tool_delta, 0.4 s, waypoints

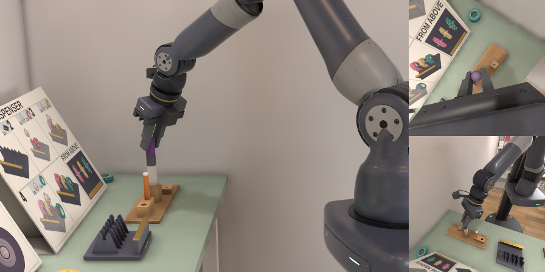R -138 375 1515, -31 90 31, 71 1 70, 21. Camera 523, -1 23 97, 100 4 0

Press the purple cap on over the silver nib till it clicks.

R494500509500499500479
